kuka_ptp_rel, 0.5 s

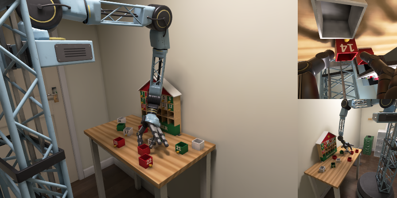R joints 24 86 16 95 134 -46 -52, 451 -113 54, -58 -10 -81, -10 -98 19, 60, tips 0 -43 176, 30 125 157, 0 41 178, -30 125 157. Torso joints 863. Camera -294 -697 562, 78 57 -25, 57 -82 -7

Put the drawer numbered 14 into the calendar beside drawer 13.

PTP_REL {A1 -0.17, A2 1.54, A3 -0.11, A4 -1.60, A5 -0.16, A6 0.00, A7 -0.16}
SET_torso({t1 1.4})
